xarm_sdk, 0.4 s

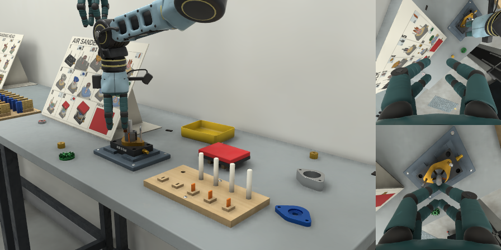R 309 21 970, 0 1 -100, -58 -81 -1, 0, tips 19 -6 131, 19 8 130, -19 6 131, -19 -5 131. L 372 191 1212, 0 0 -100, -76 -65 0, 28, tips 18 22 131, 19 -22 131, -19 -22 131, -19 22 131. Base. Camera -238 -785 1258, 67 68 -29, 71 -70 -1
right.set_servo_cartesian([308.7, 21.3, 969.9, -179.3, 0.4, -35.7])
right.set_gripper_position(0)
right.move_thumb(18.8, -5.5, 130.6)
right.move_index(18.6, 8.3, 130.5)
right.move_middle(-18.6, 5.5, 130.5)
right.move_ring(-18.6, -5.4, 130.6)
left.set_servo_cartesian([371.9, 191.2, 1211.8, -179.9, -0.1, -49.8])
left.set_gripper_position(215)
left.move_thumb(18.5, 22.3, 131.0)
left.move_index(18.6, -22.2, 131.4)
left.move_middle(-18.6, -22.5, 131.2)
left.move_ring(-18.6, 22.4, 131.2)
base.move(0.0, 0.0, 0.0)

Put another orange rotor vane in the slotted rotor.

right.set_servo_cartesian([309.8, 20.8, 965.5, -179.2, 0.3, -35.7])
right.move_thumb(18.8, 4.4, 125.5)
right.move_index(18.6, -7.5, 123.5)
right.move_middle(-18.6, -9.2, 122.5)
right.move_ring(-18.6, 9.3, 122.5)
left.set_servo_cartesian([371.9, 191.2, 1211.8, -179.8, -0.1, -49.8])
left.set_gripper_position(216)
left.move_thumb(18.5, 21.7, 130.4)
left.move_index(18.6, -21.8, 130.8)
left.move_middle(-18.6, -22.6, 131.0)
left.move_ring(-18.6, 22.6, 131.0)
base.move(-0.1, 0.0, 0.0)
